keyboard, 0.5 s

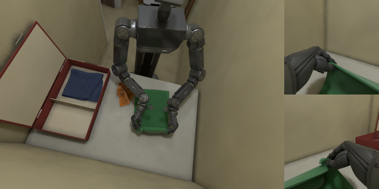R 76 993 131, 24 59 -77, -84 -27 -46, 1, tips 12 32 105, 19 44 106, 4 46 107, -10 38 102, -23 40 92. L 278 986 105, -46 64 -61, -61 27 75, 0, tips 10 -36 105, 19 -44 106, 2 -44 106, -10 -38 102, -23 -40 92. Base. Camera 1097, 9 93 35, 99 -10 0

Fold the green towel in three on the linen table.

R> d2 f5 w11 e5 l2 x1 L> d3 f9 w18
